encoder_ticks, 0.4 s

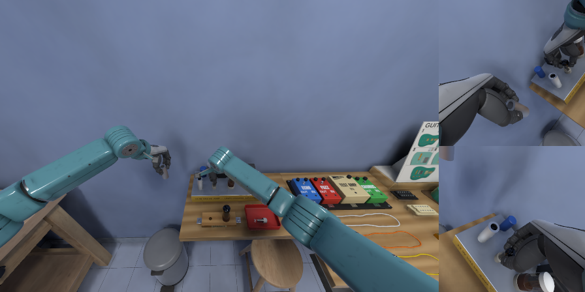R joints 59 -1 -55 61 21 -71 37, 595 14 95, -4 -3 -100, 98 21 -5, 13, tips 15 30 124, 24 57 125, 6 58 125. L joints 67 44 -60 98 50 -73 36, 566 213 198, 0 0 -100, -98 21 0, 19, tips 15 -29 125, 24 -62 125, 7 -64 125. Torso joints 384. Base. Camera 132 -2 608, 82 -2 -57, -2 -100 0
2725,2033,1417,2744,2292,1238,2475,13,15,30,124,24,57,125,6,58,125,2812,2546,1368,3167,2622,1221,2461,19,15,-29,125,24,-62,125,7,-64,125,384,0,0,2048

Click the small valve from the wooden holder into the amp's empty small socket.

2723,2033,1416,2742,2292,1241,2475,0,16,39,121,23,53,124,6,52,123,2812,2545,1368,3165,2622,1221,2460,4,15,-38,123,23,-59,125,7,-59,124,384,0,0,2048
